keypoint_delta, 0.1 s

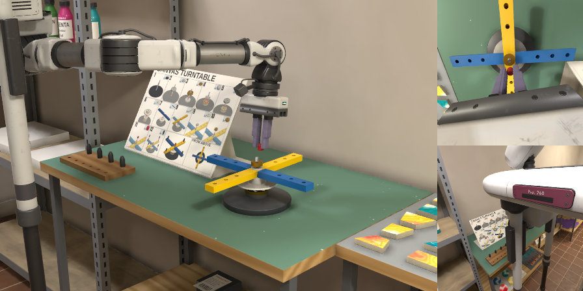R 98 449 1499, -9 99 -14, -81 1 59, 14. Base. Camera 603, 0 29 96, 100 2 0

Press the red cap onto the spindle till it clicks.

R500500500493500505505500497 B500500500
